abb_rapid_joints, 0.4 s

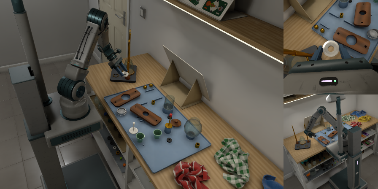R joints -31 37 20 113 -64 63 -34, 478 223 138, 43 -52 -74, -77 -63 0, 55. Torso joints 602. Base. Camera -140 -964 1024, 43 65 -63, 86 -51 7
MoveAbsJ [-30.8,37.1,19.6,112.6,-64.4,63.2,-34.4], vmax, fine, tool0;
g_MoveTo 55.2;
Set_torso [601.6];
Set_base [0.0,0.0,0.0];

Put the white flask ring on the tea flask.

MoveAbsJ [-38.4,44.0,22.3,93.7,-60.4,73.2,-43.0], vmax, fine, tool0;
g_MoveTo 49.5;
